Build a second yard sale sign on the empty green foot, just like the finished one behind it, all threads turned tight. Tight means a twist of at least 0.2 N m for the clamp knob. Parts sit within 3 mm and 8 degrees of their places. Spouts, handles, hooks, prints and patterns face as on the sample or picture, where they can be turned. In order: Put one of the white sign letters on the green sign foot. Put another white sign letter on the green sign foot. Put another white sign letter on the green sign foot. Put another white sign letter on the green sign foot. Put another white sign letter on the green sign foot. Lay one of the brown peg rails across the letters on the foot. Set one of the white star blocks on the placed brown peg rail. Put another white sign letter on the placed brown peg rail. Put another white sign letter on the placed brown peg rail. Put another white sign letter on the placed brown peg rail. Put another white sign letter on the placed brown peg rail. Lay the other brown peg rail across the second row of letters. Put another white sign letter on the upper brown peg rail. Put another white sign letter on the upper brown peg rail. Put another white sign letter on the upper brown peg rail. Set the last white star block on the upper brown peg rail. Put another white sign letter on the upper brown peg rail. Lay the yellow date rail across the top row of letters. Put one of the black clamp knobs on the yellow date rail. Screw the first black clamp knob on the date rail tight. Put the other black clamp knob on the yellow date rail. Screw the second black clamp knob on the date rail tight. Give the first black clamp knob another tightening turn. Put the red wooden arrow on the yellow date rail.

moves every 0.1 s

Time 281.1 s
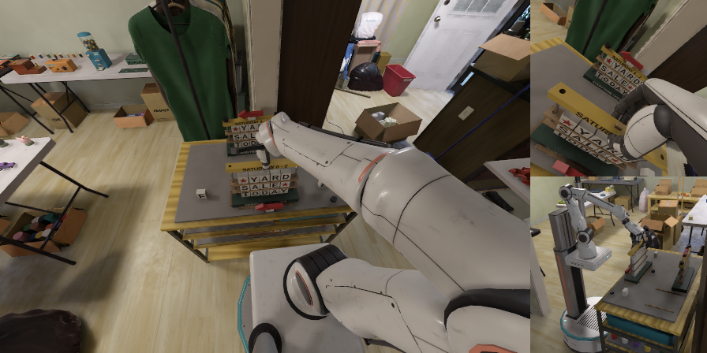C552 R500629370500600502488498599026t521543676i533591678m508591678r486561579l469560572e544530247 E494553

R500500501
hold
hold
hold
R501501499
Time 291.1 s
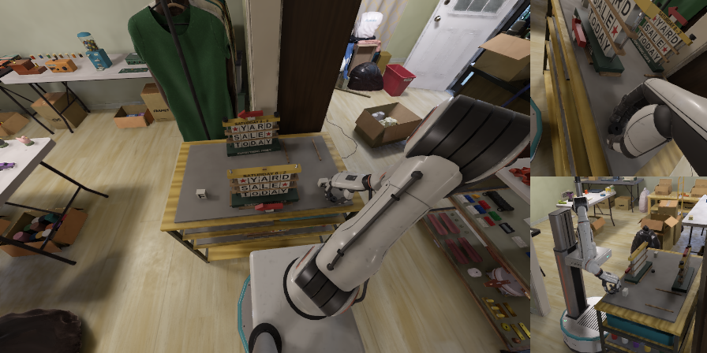C552 R585686363500600501424500565023t521542677i534586679m509587679r486557594l470556585e569540302 E494553

Rt501509497i499498498m500497497r500500497l500500497
Rt502514495i499494497m499492496r500500496l501500496
Rt502516496i499493498r500500496
Rt501516496i499491498m499491497r500500496l501501496
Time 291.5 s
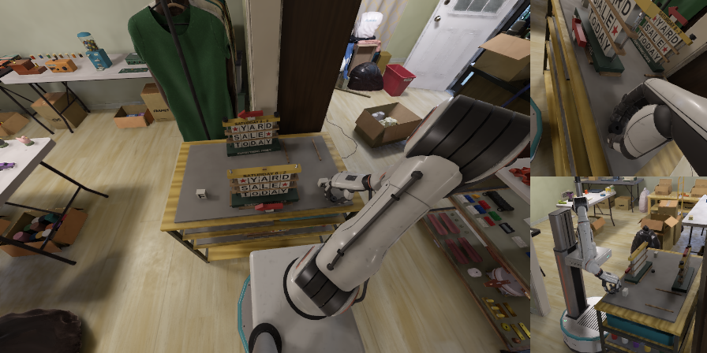C552 R585686363500600501424500565021t522544676i534587678m509587678r486557590l470556581e570540302 E494553

Rt501515496r500500496
Rr499500496l501501497
Rm500492497r499501496l500501497
hold
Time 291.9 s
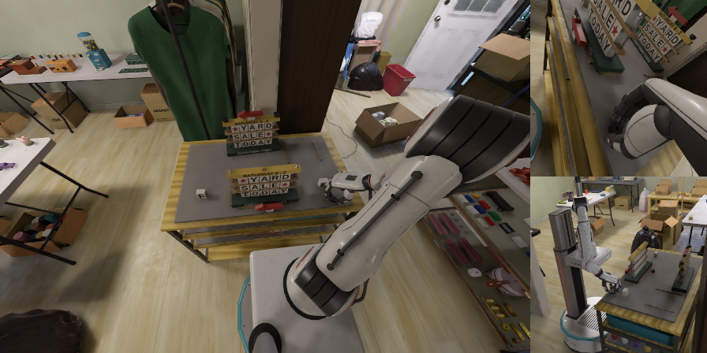C552 R585686363500600501424500565021t522544676i534587678m509586678r486557586l470557577e570540302 E494553

R499498500r500501496l500501497
R499490500
R498479500r500501497l500501497
R495465500500499500500
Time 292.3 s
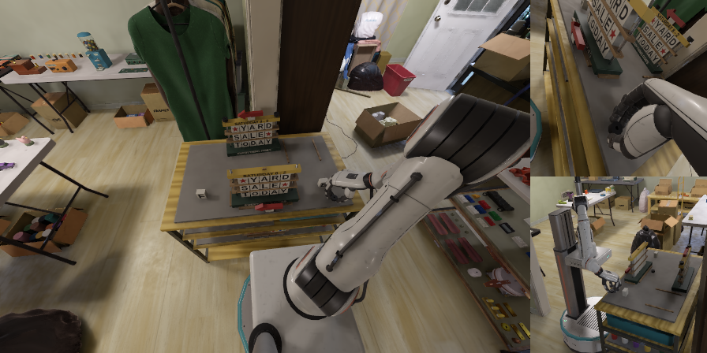C552 R584682363500600501424500565021t522544676i534587678m509586678r486558582l470558574e567538300 E494553

R491455502500497500500r500502498l500501498
R486450503500495500500
R481449504499493501500
R477451505499492501500r499502499
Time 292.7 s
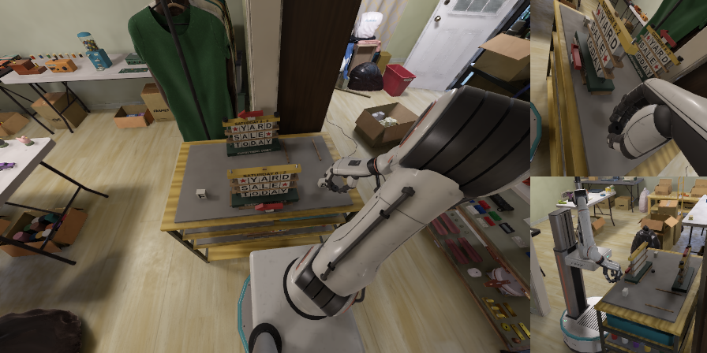C552 R579661365501600501419500559021t522544676i534587678m509586678r486560580l469559572e555531290 E494553

R474453506499491501500
R471454506499489501500
R468456507499488501500
R464459508499487501500
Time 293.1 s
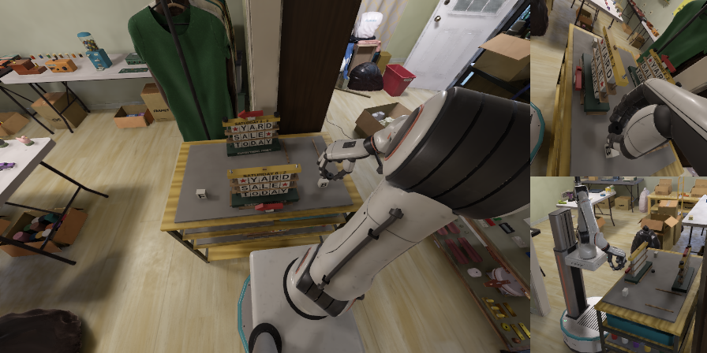C552 R566642367501600501411501546021t522544676i534587678m509586678r486561579l469559572e546528283 E494553

R461463509499485501500
R456467510499484502500
R454472510499483502500
R453479510499483501500
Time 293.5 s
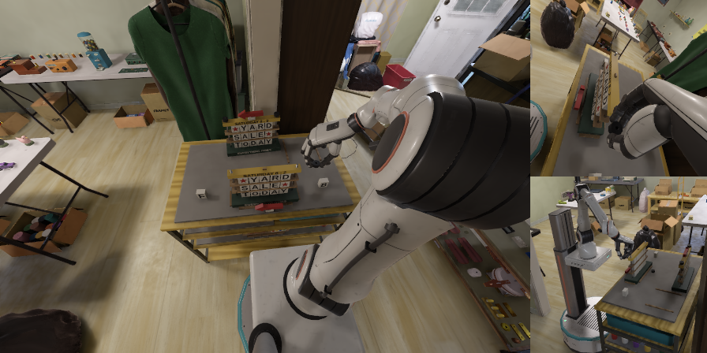C552 R548627371501600500403501524021t522544676i534587678m509586678r486561579l469559572e541527281 E494553

R454486509499484501500
R467498506499489502500
R480507504499493502500
R491507502
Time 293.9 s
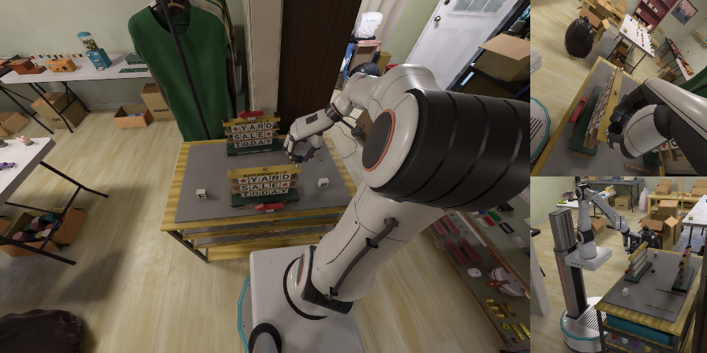C552 R534625373501600499400501507021t522544676i534587678m509586678r486561579l469559572e540528284 E494553

R497503500
R500500499501500501500
hold
R500500499
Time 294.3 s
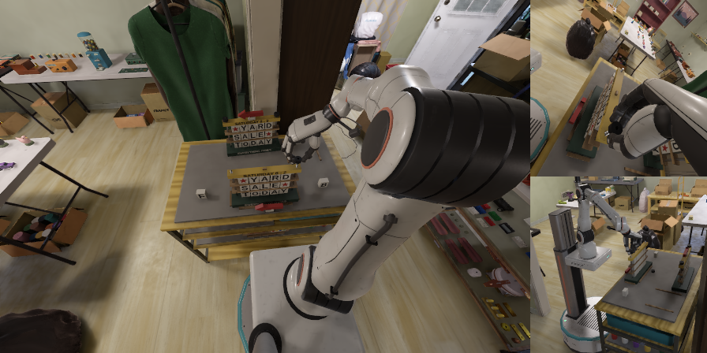C552 R533626374500600499400500505021t522544676i534587678m509586678r486561579l469559572e540528285 E494553

R500504498
R501508497501500500500
R501506498
hold
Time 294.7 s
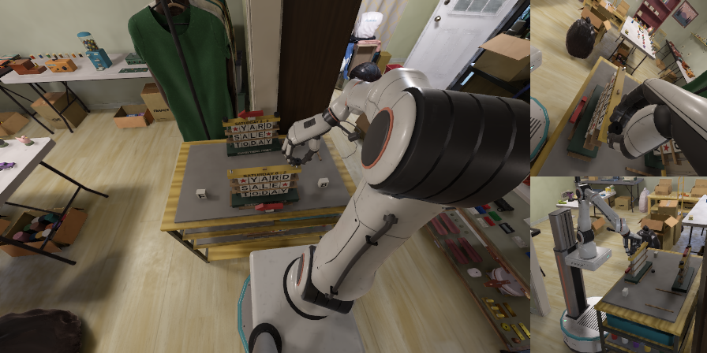C552 R533629373500600500400500505021t522544676i534587678m509586678r486561579l469559572e540528285 E494553

hold
Rt500515496i498491497m500493497
R501501499
R501502499
R500503499
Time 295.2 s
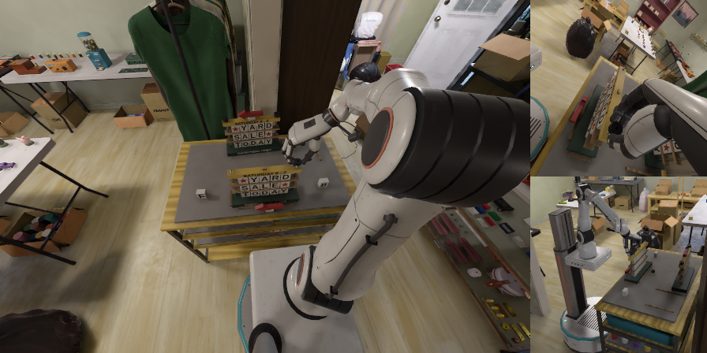C552 R533629373500600500400500505021t521544676i534586678m509586678r486561579l469559572e540528285 E494553

R500504500
R500505500
R500505499
R500504499
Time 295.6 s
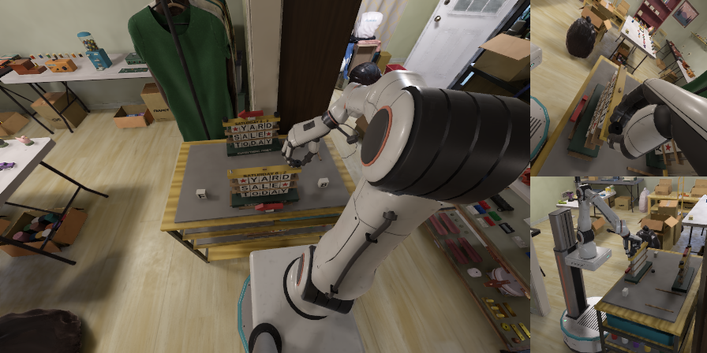C552 R533631373500600500400500505021t521544676i534586678m509586678r486561579l469559572e541528286 E494553

R500503499
hold
R500500499
hold
hold
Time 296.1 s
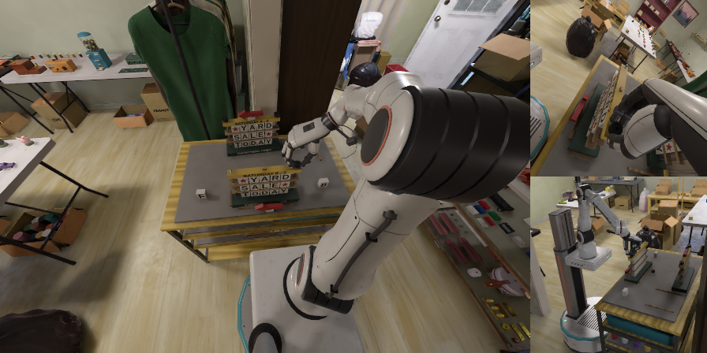C552 R533632373500600500400500505021t521544676i534586678m509586678r486561579l469559572e541528286 E494553

R500500499500508500500
R500500499500522500500
R500500499501531500500
R500500499501534500500
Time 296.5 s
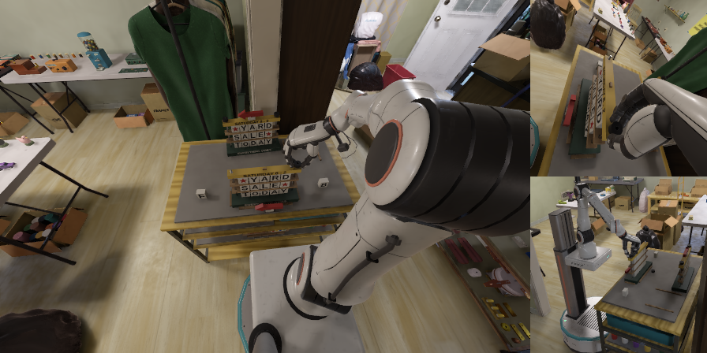C552 R533632373500600499405500533021t521544676i534586678m509586678r486561579l469559572e539527278 E494553

R500499499501534500500
R500499499501535499500
R500500499501535499500
R501500499501534499500
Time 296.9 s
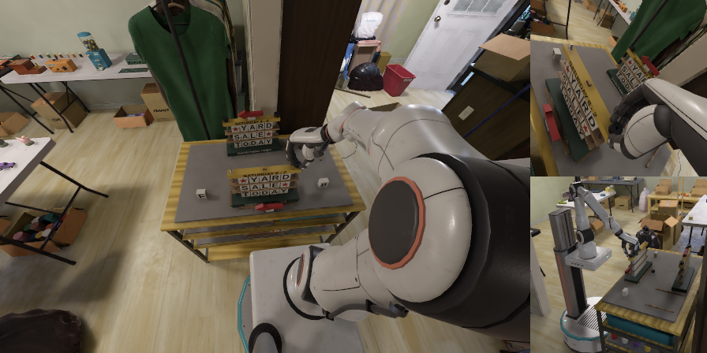C552 R533633373500600499440501580021t520544676i534586678m509587678r486561579l469559572e534527262 E494553

R501499499501534499500
R502500499502531497500
R505501498503523491500
R506501496504514485500
